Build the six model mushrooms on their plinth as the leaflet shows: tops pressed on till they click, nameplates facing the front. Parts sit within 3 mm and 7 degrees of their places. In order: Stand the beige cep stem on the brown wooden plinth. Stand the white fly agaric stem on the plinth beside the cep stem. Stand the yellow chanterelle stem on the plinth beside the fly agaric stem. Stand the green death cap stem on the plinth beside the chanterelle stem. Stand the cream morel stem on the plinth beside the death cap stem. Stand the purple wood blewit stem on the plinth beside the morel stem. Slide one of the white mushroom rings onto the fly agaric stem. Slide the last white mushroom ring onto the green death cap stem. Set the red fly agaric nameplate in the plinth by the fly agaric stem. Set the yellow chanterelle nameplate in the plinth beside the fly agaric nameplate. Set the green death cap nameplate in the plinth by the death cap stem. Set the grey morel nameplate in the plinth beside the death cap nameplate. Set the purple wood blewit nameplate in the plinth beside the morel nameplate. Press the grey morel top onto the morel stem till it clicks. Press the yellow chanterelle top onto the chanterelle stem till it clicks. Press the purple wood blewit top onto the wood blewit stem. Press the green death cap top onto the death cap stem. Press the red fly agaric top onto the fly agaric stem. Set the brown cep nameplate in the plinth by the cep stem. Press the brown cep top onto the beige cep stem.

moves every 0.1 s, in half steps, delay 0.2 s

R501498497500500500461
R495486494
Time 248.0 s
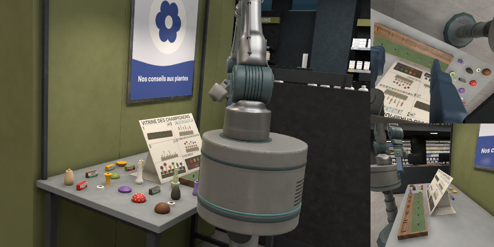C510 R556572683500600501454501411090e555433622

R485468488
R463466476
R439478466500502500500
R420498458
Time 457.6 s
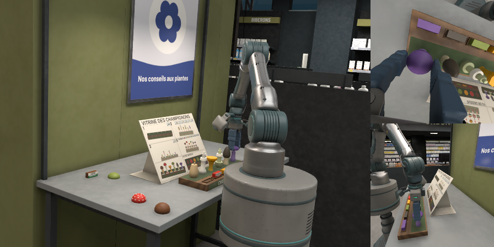C510 R569619751496600493445492417054e576492682

R500508497
R502510496
hold
R500506497
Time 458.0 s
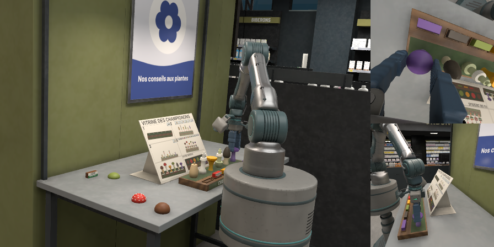C510 R569621751497600494445493417054e576493682

R500498497
hold
R500498497
hold
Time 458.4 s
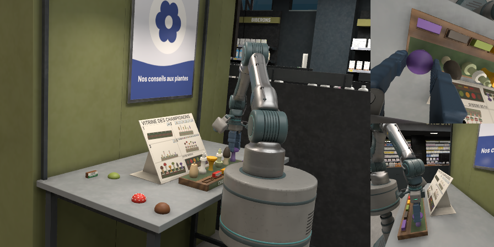C510 R569621751497600494445493417054e576494682

hold
R500498497500500500511
hold
hold
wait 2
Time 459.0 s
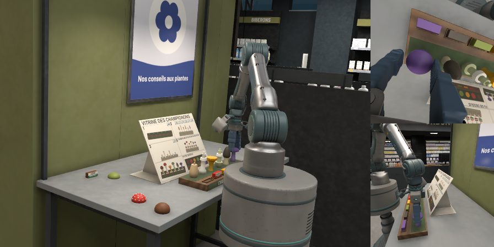C510 R569621751497600493445492417065e576494682

hold
R499482496
R497470492
R497464492
R494462492
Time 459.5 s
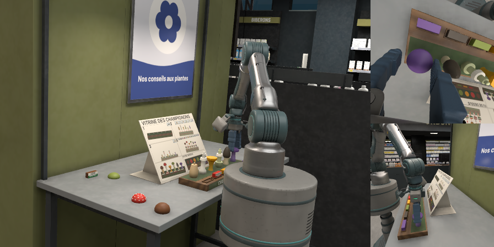C510 R569619751496600493445492417065e576493682

R481442487500502500500
R465418479
R445414466500502500500
R432424459498502501500
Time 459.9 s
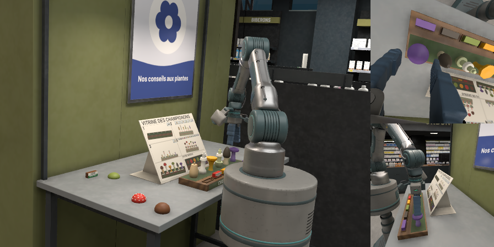C510 R566609749496600494444493418065e575488677

R422438456498502501500
R416446453498502501500
R411456450498504501500
R408462447
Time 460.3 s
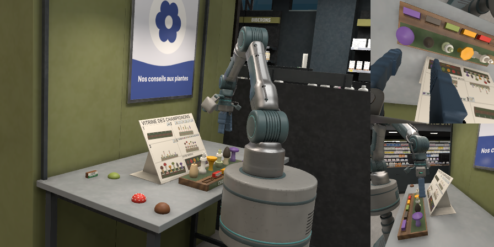C510 R551594741496600494443493418065e569479666

R409468447500504503500
R407470449
R407472447498504501500
R407472447
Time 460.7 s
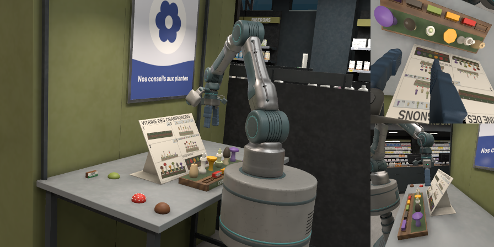C510 R533587732496600494441492420065e563474657

R407474448500502503500
R408474447500502503500
R406472446500504503500
R406472446498504501500
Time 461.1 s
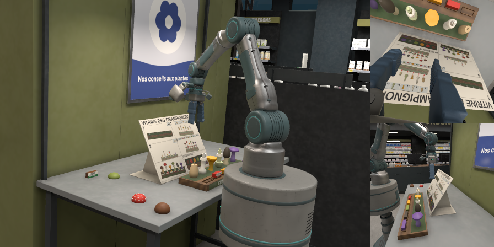C510 R511581720495600494439492421065e556472650

R406472447498504501500
R407474447
R408474446500502503500
R408472446500504503500
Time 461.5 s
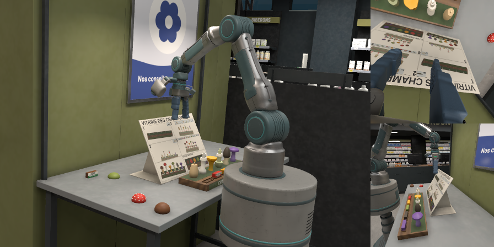C510 R493576710495600494437492423065e549471645

R406472448
R407472448499502501500
R407474448499504501500
R408474447
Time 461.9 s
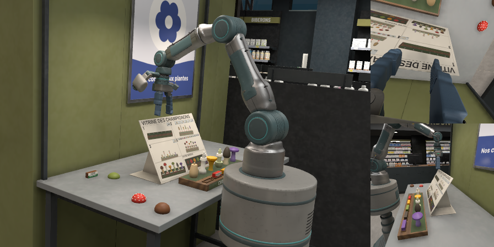C510 R470571698494600494435492424065e542472641

R407476445500504503500
R407482446
R406492447500502503500
R405506449499504501500
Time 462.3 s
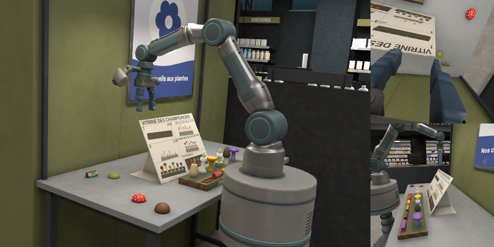C510 R450566687494600494433491427065e532476639

R412528450
R423550457500502503500
R443574468500502503500
R463590479
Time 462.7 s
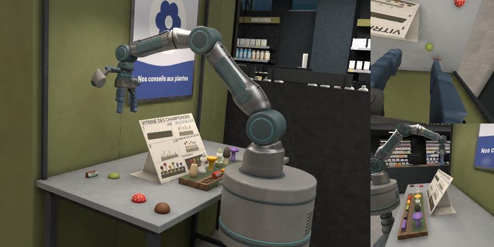C510 R432568677494600494431491428065e519484637

R481602488
R496606496
R503608500
R504608501
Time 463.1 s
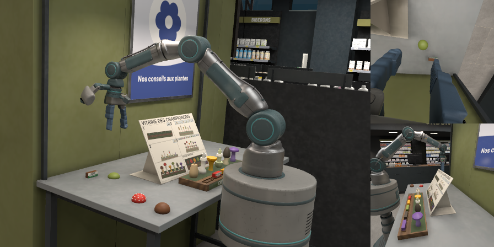C510 R422589672493600494431491428065e510493638

R503608500
R503606500
R503600500
R503590500
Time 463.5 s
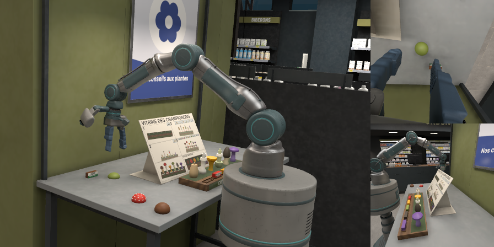C510 R422613672493600493431490428065e504501640

R503570500
R503548500
R503524500
hold
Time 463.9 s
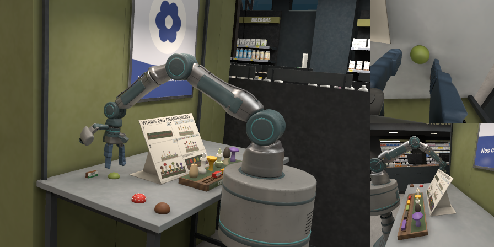C510 R422631672493600493431490428065e499511643

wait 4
R503496500
hold
hold
R503498500
hold
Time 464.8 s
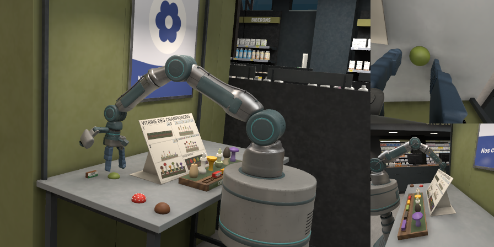C510 R423633672493600494431490428065e498512643

R503500500
R503512500
R501526501
R501534501
R501532501
R503526500
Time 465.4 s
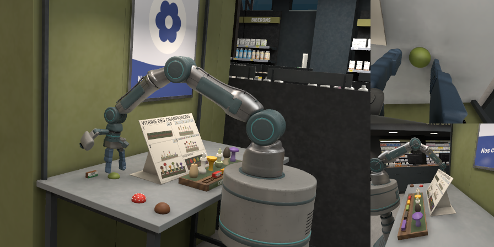C510 R423636672493600494431490428065e497514644

R501516499
hold
R501500499
hold
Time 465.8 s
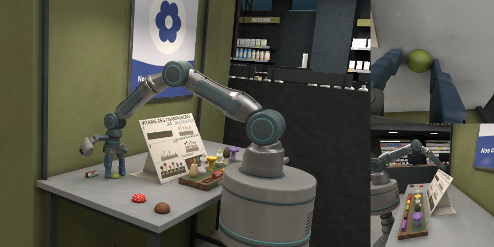C510 R423642672493600493431490428065e496518645

hold
R501502499500500500478
hold
hold
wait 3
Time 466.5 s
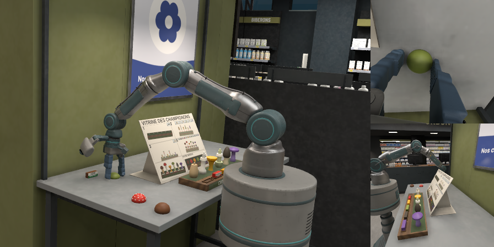C510 R423642673494600494431491429054e496519645

hold
hold
R501474496
R501444496
R503410500
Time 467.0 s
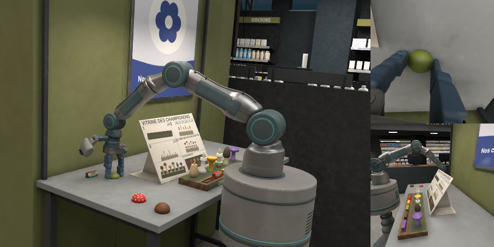C510 R423642672494600494431491428053e496519644

R506396500
R503386500
R501386499
R501386499
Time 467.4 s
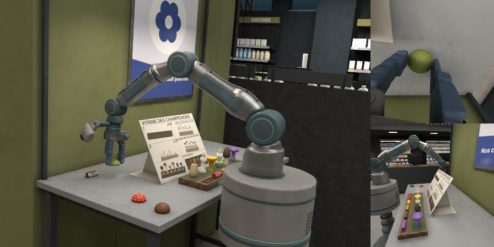C510 R423624672492599494431490428053e500509642

R501386499
R503386500
R503388500
R509388502
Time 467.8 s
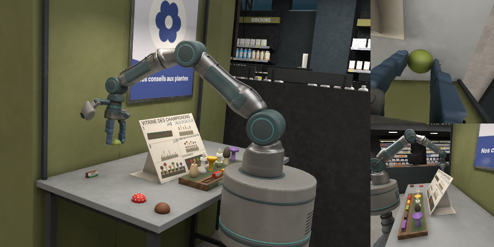C510 R423600672492600494431490428053e507498639

R520390505
R543402512
R565418521500498500500
R585446529500496500500
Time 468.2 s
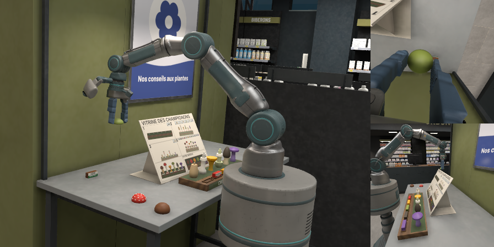C510 R424579673492600494431490429053e513490637

R598470536499496499500
R603494537499496499500
R606508537500496497500
R604520536501496499500
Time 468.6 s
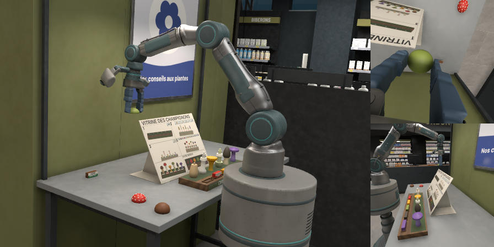C510 R443567680492599493433489427053e526479636

R602526536501496499500
R603530535501496499500
R602530534499496499500
R603528534499496499500
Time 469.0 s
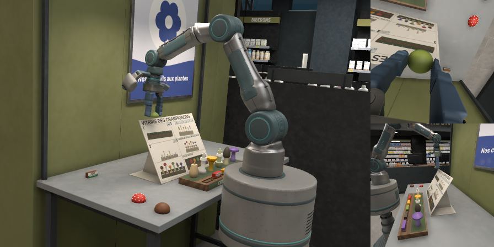C510 R465572688492599493435490425053e539472637

R603530534501496499500
R601530534501496499500
R601530534501496499500
R600528535501496499500
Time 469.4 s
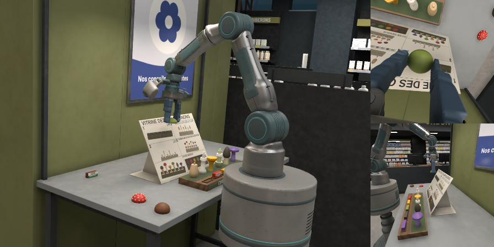C510 R487579696492599492437489423053e548469639

R602530535501496499500
R602530533500496497500
R601530533500496497500
R601530534502496499500
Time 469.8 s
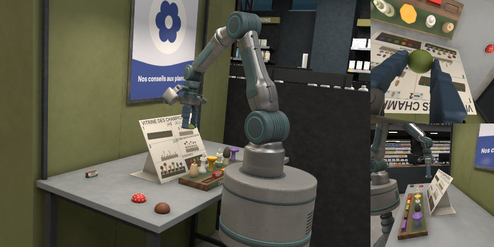C510 R505585703492599492440489421053e555468642

R601530535502496499500
R598536532502496499500
R594544531
R581552527500498497500
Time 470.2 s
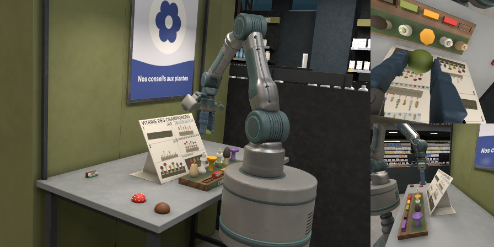C510 R530593712492599492442489419053e562468647

R566558521500498497500
R543556514502498499500
R521544507
R507524499
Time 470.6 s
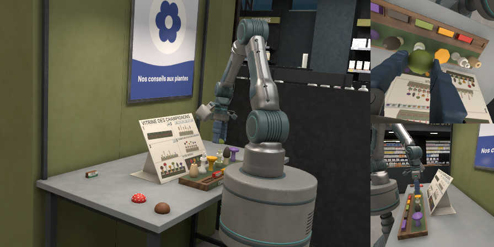C510 R546605718493599491444489418053e567472656

hold
hold
hold
hold
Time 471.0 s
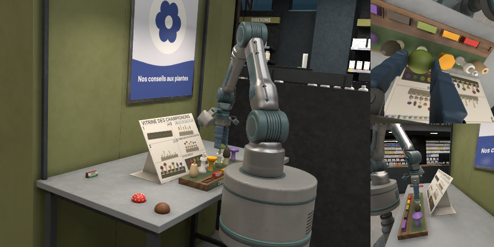C510 R547610718493599492444490418053e567475660

hold
hold
R499498496
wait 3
R502498499502498499500
